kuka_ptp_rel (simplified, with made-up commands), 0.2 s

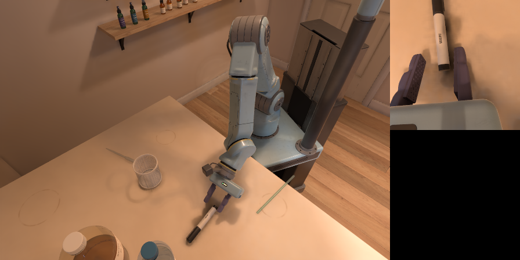R joints -26 25 24 132 41 -44 166, 451 349 40, 70 46 -54, 54 -84 0, 40. Torso joints 415. Base. Camera 556 674 718, -16 -67 -72, -95 30 -6

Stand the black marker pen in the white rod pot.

PTP_REL {A1 -0.20, A2 0.79, A3 0.14, A4 -0.16, A5 0.33, A6 -0.84, A7 0.17}
